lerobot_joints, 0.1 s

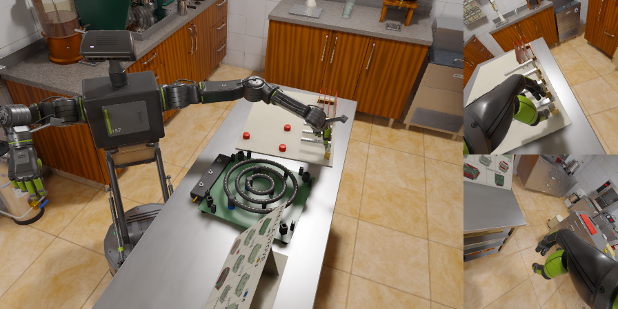R joints 128 67 -96 115 88 -85 49, 441 -280 1167, 0 0 -100, 100 0 0, 24, tips 15 28 125, 23 66 125, 6 66 125, -10 40 66, -22 39 59. L joints 116 80 -122 54 57 -93 124, 314 801 999, 16 25 -96, 83 -56 -1, 28, tips 15 -25 124, 24 -68 126, 7 -68 125, -10 -40 66, -21 -39 59. Torso joints 411. Base. Camera 1304 0 1948, -71 26 -65, 32 95 3
{"right_j1.pos": 128.5, "right_j2.pos": 66.6, "right_j3.pos": -96.2, "right_j4.pos": 115.3, "right_j5.pos": 88.3, "right_j6.pos": -85.3, "right_j7.pos": 48.7, "right_grip.pos": 25, "right_thumb_x.pos": 15.2, "right_thumb_y.pos": 27.5, "right_thumb_z.pos": 124.6, "right_index_x.pos": 23.4, "right_index_y.pos": 66.1, "right_index_z.pos": 125.0, "right_middle_x.pos": 6.3, "right_middle_y.pos": 66.1, "right_middle_z.pos": 125.1, "right_ring_x.pos": -9.7, "right_ring_y.pos": 40.2, "right_ring_z.pos": 65.7, "right_little_x.pos": -21.6, "right_little_y.pos": 39.3, "right_little_z.pos": 59.3, "left_j1.pos": 116.2, "left_j2.pos": 79.7, "left_j3.pos": -122.2, "left_j4.pos": 53.6, "left_j5.pos": 57.0, "left_j6.pos": -93.0, "left_j7.pos": 124.3, "left_grip.pos": 29, "left_thumb_x.pos": 14.9, "left_thumb_y.pos": -25.5, "left_thumb_z.pos": 124.4, "left_index_x.pos": 23.8, "left_index_y.pos": -68.3, "left_index_z.pos": 125.5, "left_middle_x.pos": 6.7, "left_middle_y.pos": -68.2, "left_middle_z.pos": 125.5, "left_ring_x.pos": -10.3, "left_ring_y.pos": -40.2, "left_ring_z.pos": 66.1, "left_little_x.pos": -21.1, "left_little_y.pos": -39.4, "left_little_z.pos": 59.3, "t1.pos": 410.7, "forward.pos": 0.0, "left.pos": 0.0, "turn_left.pos": 0.0}

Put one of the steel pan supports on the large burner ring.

{"right_j1.pos": 128.5, "right_j2.pos": 66.7, "right_j3.pos": -96.2, "right_j4.pos": 115.3, "right_j5.pos": 88.3, "right_j6.pos": -85.3, "right_j7.pos": 48.7, "right_grip.pos": 25, "right_thumb_x.pos": 14.5, "right_thumb_y.pos": 27.2, "right_thumb_z.pos": 124.7, "right_index_x.pos": 23.4, "right_index_y.pos": 66.2, "right_index_z.pos": 124.9, "right_middle_x.pos": 6.3, "right_middle_y.pos": 66.1, "right_middle_z.pos": 125.1, "right_ring_x.pos": -9.7, "right_ring_y.pos": 40.2, "right_ring_z.pos": 65.8, "right_little_x.pos": -21.4, "right_little_y.pos": 39.3, "right_little_z.pos": 59.4, "left_j1.pos": 116.1, "left_j2.pos": 79.7, "left_j3.pos": -122.2, "left_j4.pos": 53.4, "left_j5.pos": 57.1, "left_j6.pos": -92.8, "left_j7.pos": 124.2, "left_grip.pos": 27, "left_thumb_x.pos": 14.9, "left_thumb_y.pos": -28.4, "left_thumb_z.pos": 124.4, "left_index_x.pos": 23.8, "left_index_y.pos": -65.3, "left_index_z.pos": 125.5, "left_middle_x.pos": 6.7, "left_middle_y.pos": -65.7, "left_middle_z.pos": 125.4, "left_ring_x.pos": -9.9, "left_ring_y.pos": -39.8, "left_ring_z.pos": 65.7, "left_little_x.pos": -21.3, "left_little_y.pos": -39.0, "left_little_z.pos": 58.7, "t1.pos": 410.7, "forward.pos": -0.1, "left.pos": 0.1, "turn_left.pos": 0.0}
